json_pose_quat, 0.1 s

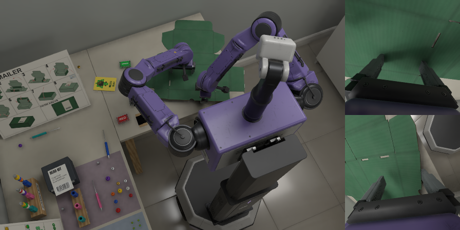R 363 2 840, 26 -12 -96, -87 39 -29, 94. L 520 50 817, 16 -7 -98, 41 91 0, 94. Base. Camera -304 433 2321, 37 -15 -91, -37 -93 0
{"right": {"position": [0.363, 0.002, 0.840], "rotation": [0.079, -0.537, 0.831, -0.122], "gripper": 0.094}, "left": {"position": [0.520, 0.050, 0.817], "rotation": [0.087, 0.208, 0.974, -0.018], "gripper": 0.094}, "base": [0.000, 0.000, 0.000]}

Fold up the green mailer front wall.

{"right": {"position": [0.376, -0.004, 0.860], "rotation": [0.092, -0.535, 0.827, -0.145]}, "left": {"position": [0.520, 0.051, 0.805], "rotation": [0.084, 0.209, 0.974, -0.018]}}
